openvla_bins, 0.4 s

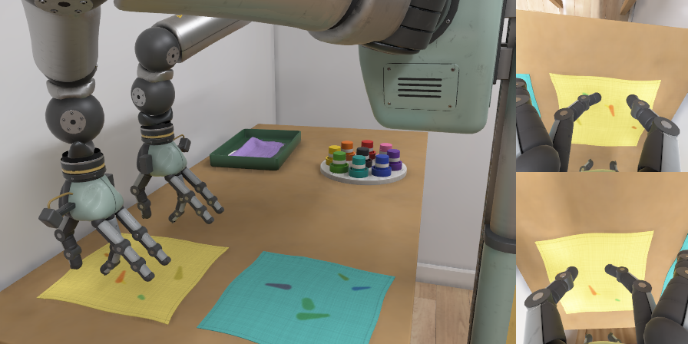R -178 80 895, 4 94 33, 94 8 -33, 40, tips 0 -46 145, 23 102 129, 0 12 147, -23 102 129. L -247 143 719, 4 95 32, -94 -8 33, 38, tips 0 47 145, 23 -103 129, 0 -8 147, -23 -103 129. Base. Camera 443, -4 -94 -33

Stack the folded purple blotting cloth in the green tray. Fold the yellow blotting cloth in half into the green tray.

129 131 131 128 128 128 77 128 128 128 128 128 128 128 128 128 128 128 128 130 131 130 128 128 128 77 128 128 128 128 128 128 128 128 128 128 128 128 128 128 128
